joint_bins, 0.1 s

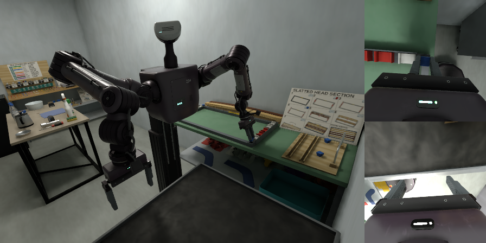R joints -3 123 -7 107 -69 29 111, 387 -477 1042, 0 0 -100, 0 -100 0, 110. L joints 117 -15 142 135 46 -29 -16, 358 327 866, 37 1 -93, -1 -100 -1, 24. Torso joints 734. Base. Camera 809 -625 1441, -69 60 -40, 69 72 -9

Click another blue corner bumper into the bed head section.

128 128 128 128 128 128 128 255 126 129 129 127 127 126 129 0 128 128 128 128
